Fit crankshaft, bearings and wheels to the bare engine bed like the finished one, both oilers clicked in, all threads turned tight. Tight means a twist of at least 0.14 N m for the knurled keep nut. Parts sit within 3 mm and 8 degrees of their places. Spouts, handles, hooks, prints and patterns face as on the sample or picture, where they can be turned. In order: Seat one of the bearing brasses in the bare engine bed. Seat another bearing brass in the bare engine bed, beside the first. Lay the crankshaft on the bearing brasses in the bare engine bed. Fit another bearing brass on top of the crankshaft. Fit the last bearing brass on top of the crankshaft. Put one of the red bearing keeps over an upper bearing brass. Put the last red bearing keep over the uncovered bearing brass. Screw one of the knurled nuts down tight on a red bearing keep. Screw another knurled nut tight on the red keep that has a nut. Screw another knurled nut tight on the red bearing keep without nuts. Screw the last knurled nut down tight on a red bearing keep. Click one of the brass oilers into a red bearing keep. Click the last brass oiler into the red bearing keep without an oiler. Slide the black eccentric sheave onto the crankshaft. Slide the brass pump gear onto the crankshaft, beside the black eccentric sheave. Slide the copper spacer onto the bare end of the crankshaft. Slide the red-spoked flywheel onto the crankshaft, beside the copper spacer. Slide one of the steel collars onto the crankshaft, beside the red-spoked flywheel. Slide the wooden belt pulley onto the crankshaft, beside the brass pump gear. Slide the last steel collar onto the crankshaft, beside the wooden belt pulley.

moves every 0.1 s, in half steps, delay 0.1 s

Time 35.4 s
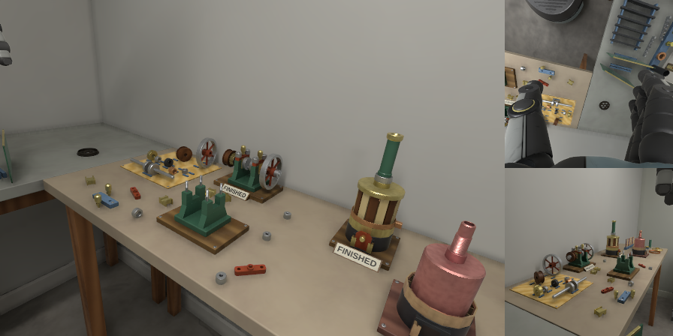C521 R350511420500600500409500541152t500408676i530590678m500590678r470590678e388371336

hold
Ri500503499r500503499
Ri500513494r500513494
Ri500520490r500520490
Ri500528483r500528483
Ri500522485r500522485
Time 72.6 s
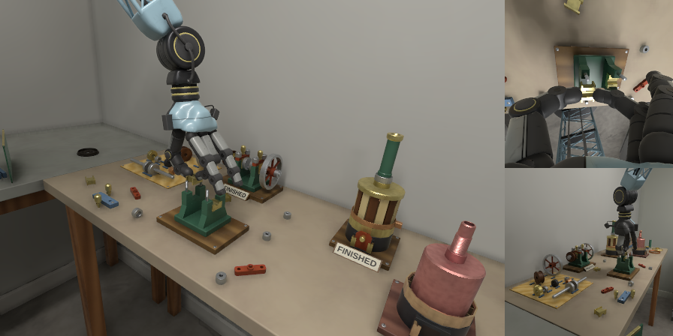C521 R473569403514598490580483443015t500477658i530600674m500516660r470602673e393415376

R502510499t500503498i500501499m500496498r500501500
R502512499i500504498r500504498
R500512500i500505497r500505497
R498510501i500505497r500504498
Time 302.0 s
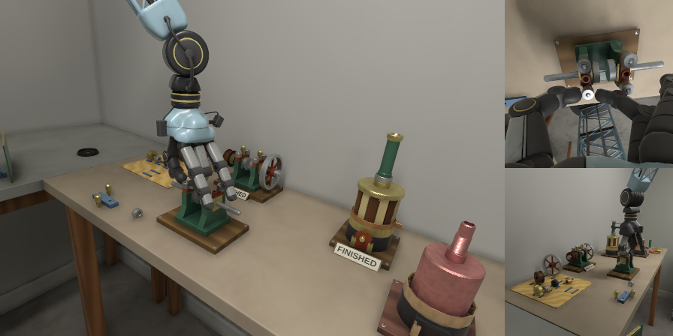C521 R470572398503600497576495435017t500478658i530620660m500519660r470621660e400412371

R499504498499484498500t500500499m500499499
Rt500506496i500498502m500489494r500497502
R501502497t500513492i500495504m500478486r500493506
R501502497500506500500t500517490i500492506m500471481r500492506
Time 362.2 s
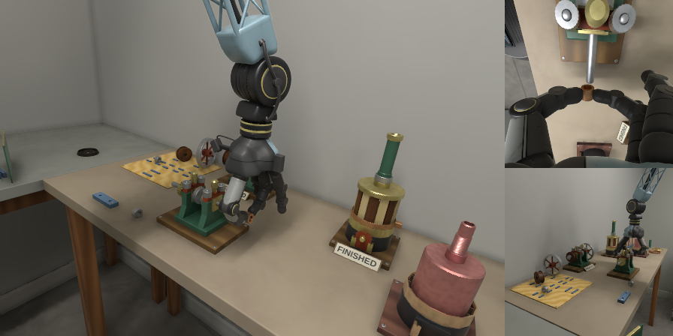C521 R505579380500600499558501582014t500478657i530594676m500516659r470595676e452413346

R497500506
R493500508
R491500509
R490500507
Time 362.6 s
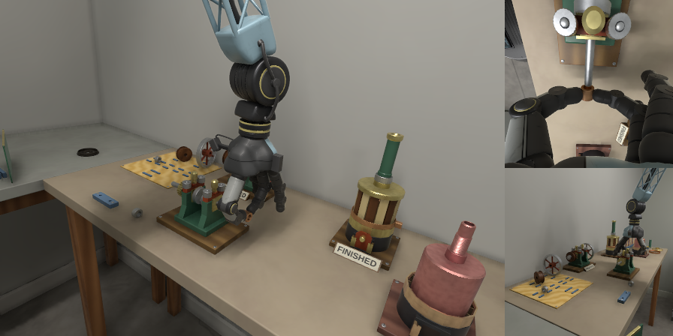C521 R504579382500600500558500582014t500478657i530594676m500516659r470595676e452413346

R491500505
R490500507
R490498507
R490498507
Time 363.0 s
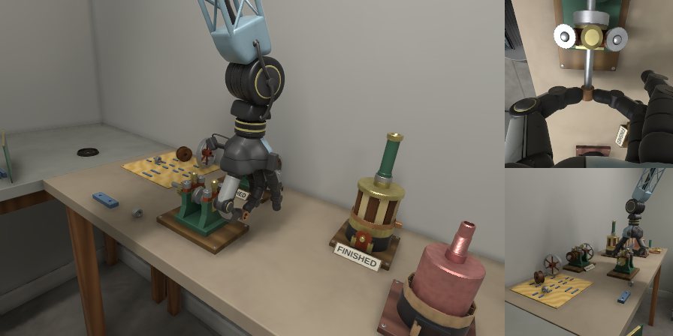C521 R502579383500600500558500582014t500478657i530594676m500516659r470595676e451413346

R491500505
R492500507
R492498507
R490498507
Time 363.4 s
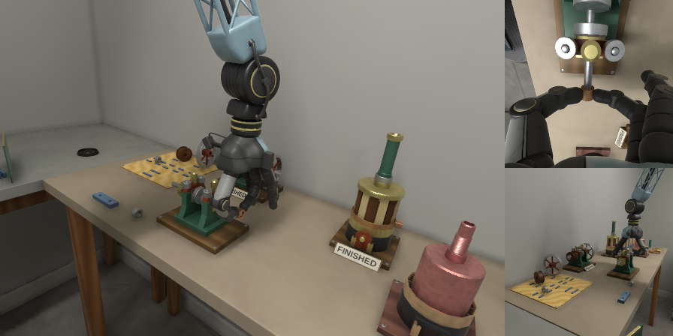C521 R500579385500600500558500582014t500478657i530594676m500516659r470595676e449413347

R490500507
R490500507
R489500506
R489498506
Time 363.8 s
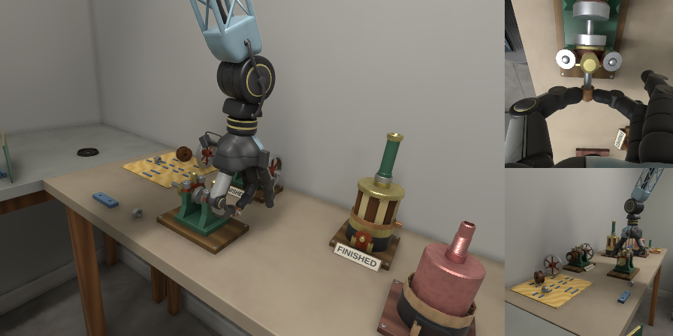C521 R498579386500600500558500582014t500478657i530594676m500516659r470595676e448412348

R492498507
R492500507
R492500507
R490500507
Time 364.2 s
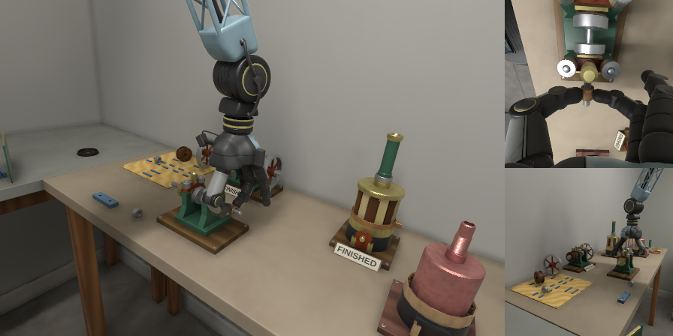C521 R496579388500600500558500582014t500478658i530594676m500516659r470595676e447412349

R489500506
R489500506
R490498507
R490498507
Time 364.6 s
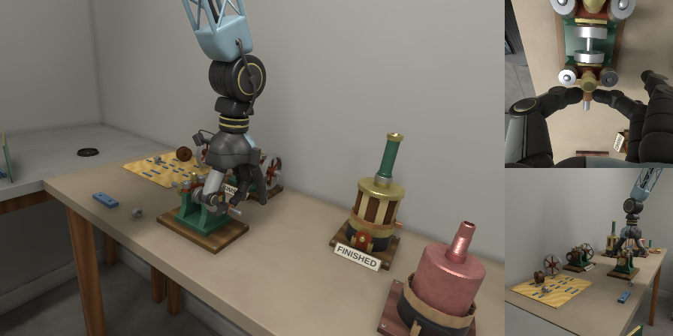C521 R494579389500600500558500582014t500478658i530594676m500516659r470595676e446412350

R489500506
R492500507
R492500507
R491500505
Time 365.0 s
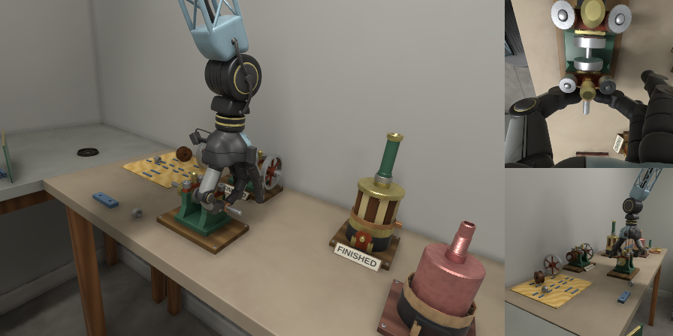C521 R492579390500600500558500582014t500478658i530594676m500515660r470595676e445412350

R493498504
R496498502
hold
hold
R500500500t500503499m500496499
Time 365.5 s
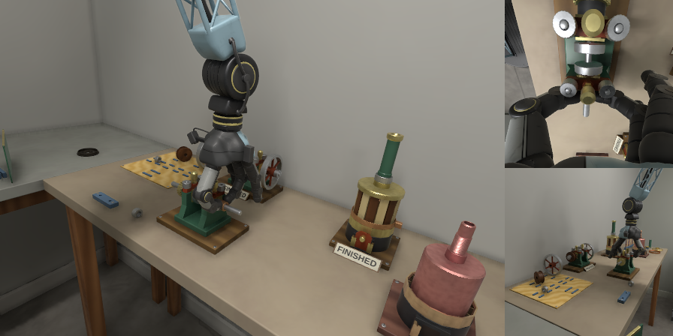C521 R491579391500600500558500582014t500478658i530594676m500516660r470595676e444412351

Rt500501500m500499500
Rt500499500m500501500
hold
Rt500498499m500501499
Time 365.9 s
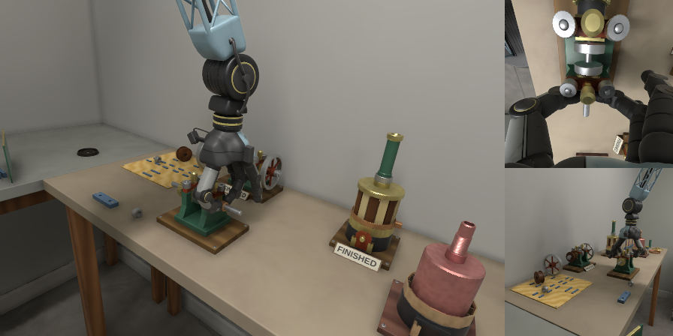C521 R491579391500600500558500582015t500478658i530594676m500516660r470595676e444412351

Rt500498500
Rt500497500m500502500
Rt500498500i500502499m500503500r500502499
Rt500500501i500515492m500503500r500516492
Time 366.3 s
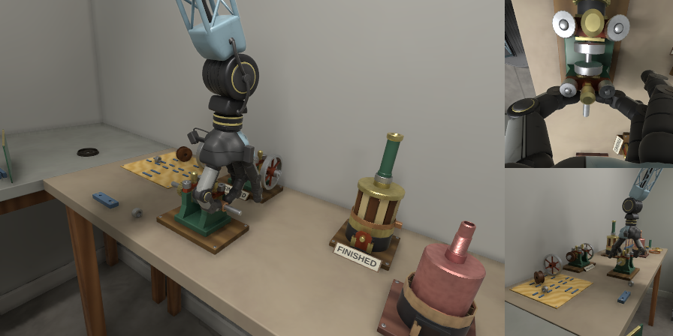C521 R491579391500600500558500582018t500476658i530594676m500518660r470595676e444412351

Rt500501500i500517491r500519489
R502490499t500499500i500516490m500504500r500516490
R504472498t500498500i500515489m500505500r500512491
R504446495i500513490m500503500r500512491
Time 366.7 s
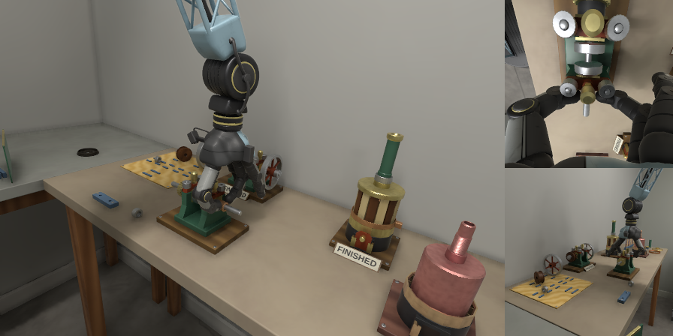C521 R491578391500600500558500582022t500475658i530610668m500521660r470612667e444411350

R503418496i500509494m500502500r500509492
R497412515500494500500i500505496r500506495
R487430552502480499500i500503498
R480456586502466499500r500504496
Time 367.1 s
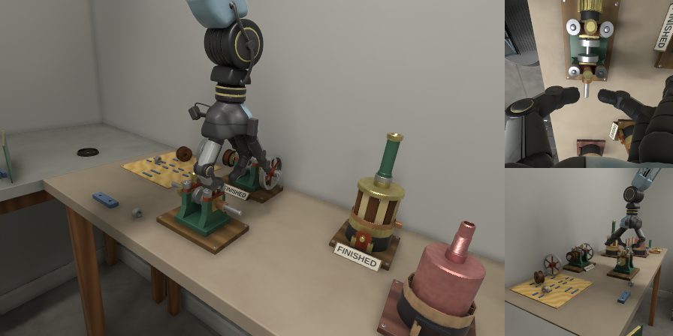C521 R492563392500600501556499583027t500474658i530623658m500524660r470622660e436404343

R476476604502458499500r500502498
R474488607503454496500
R474494607504450495500r500503497
R474496607504446495500r500503497
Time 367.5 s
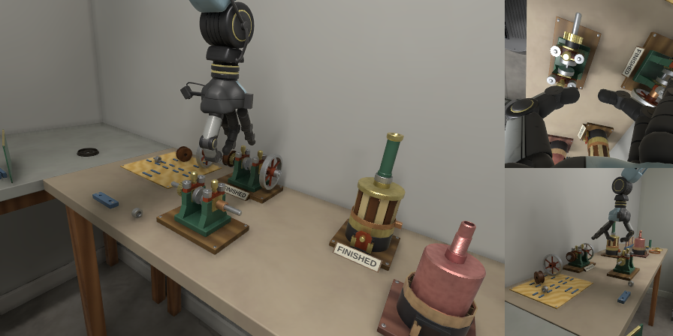C521 R488556409501600502534498594028t500473658i530625657m500525660r470623659e434405347

R476498606504444495500
R473500606506442494500
R473502606505440493500
R474502607505442493500
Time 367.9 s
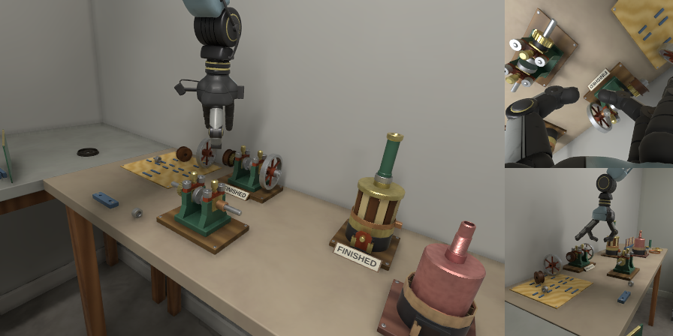C521 R481556435503600506488494599028t500473658i530625657m500525660r470622659e437411355

R474506607505442493500
R476506606504442491500
R475508605504444491500
R473510606504448491500
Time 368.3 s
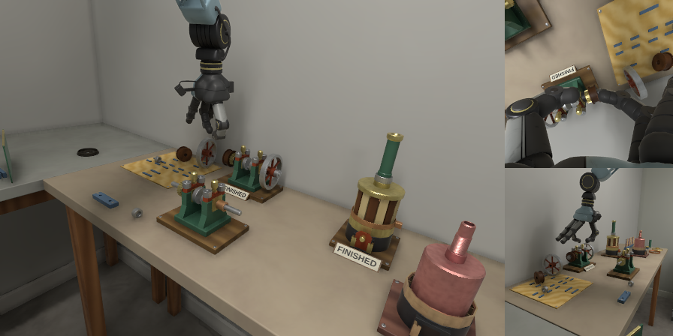C521 R476557458505599510446494584028t500473658i530625657m500525660r470622659e440419365

R475514605502452492500
R476516599502456492500
R478520589502464492500
R482524571503474494500
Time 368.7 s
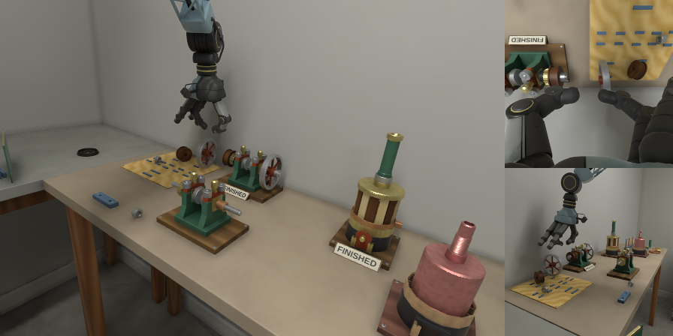C521 R470560481506599513419498558028t500473658i530625657m500525660r470622659e442430377

R488524550503482496500
R494520526504488498500
R499510510
R500502500502500499500
